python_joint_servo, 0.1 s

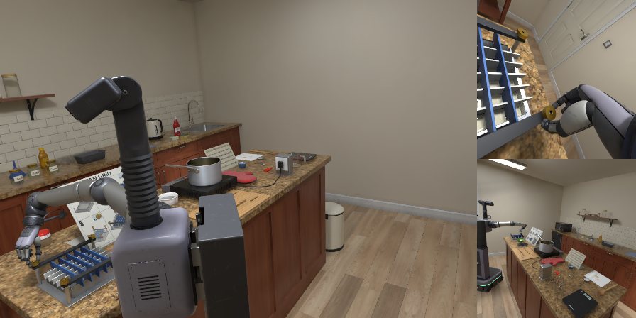R joints 105 55 52 45 -28 -83 -100, 526 -386 95, 0 0 -100, 20 98 0, 15, tips 13 20 105, 13 58 106, 6 37 62, -9 34 56. Torso joints 825. Base. Camera -100 666 657, -8 -96 -26, -99 11 -8
arm.servo_j([1.838, 0.964, 0.901, 0.777, -0.491, -1.457, -1.752])
arm.gripper.move(0.015)
arm.move_thumb(0.013, 0.020, 0.105)
arm.move_index(0.013, 0.058, 0.106)
arm.move_middle(0.006, 0.037, 0.062)
arm.move_ring(-0.009, 0.034, 0.056)
torso.move(0.825)
base.move(0.000, 0.000, 0.000)

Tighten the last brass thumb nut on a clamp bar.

arm.servo_j([1.837, 0.964, 0.901, 0.776, -0.491, -1.458, -1.752])
arm.gripper.move(0.008)
arm.move_thumb(0.013, 0.025, 0.105)
arm.move_index(0.013, 0.052, 0.106)
arm.move_middle(0.005, 0.037, 0.061)
arm.move_ring(-0.009, 0.034, 0.055)
